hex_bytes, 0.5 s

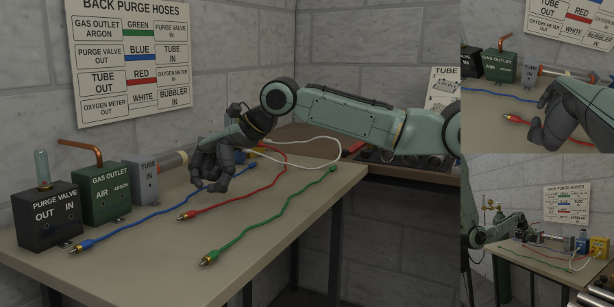R -59 303 842, -28 93 -24, -64 1 77, 10, tips 22 36 129, 23 77 131, 8 52 89, -13 48 80. Base. Camera 1207, 0 25 97, 100 1 0

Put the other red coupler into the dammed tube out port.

8A27988A18217F976EE9D800800800800800800800800800800800800800800800
